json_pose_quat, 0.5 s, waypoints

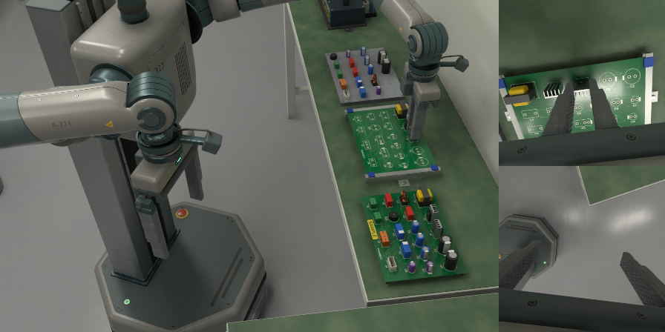R 386 -463 267, 0 0 -100, 0 -100 0, 128. L 697 152 50, 0 0 -100, 45 -90 0, 23. Base. Camera 805 -1031 1039, -32 65 -69, 93 37 -7
{"right": {"position": [0.386, -0.463, 0.267], "rotation": [0.001, -1.000, 0.000, 0.001], "gripper": 0.128}, "left": {"position": [0.697, 0.152, 0.050], "rotation": [0.002, 0.973, 0.229, 0.000], "gripper": 0.023}, "base": [0.000, 0.000, 0.000]}

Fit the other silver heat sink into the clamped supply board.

{"left": {"position": [0.697, 0.153, 0.052], "rotation": [0.001, 0.973, 0.229, -0.001], "gripper": 0.038}}
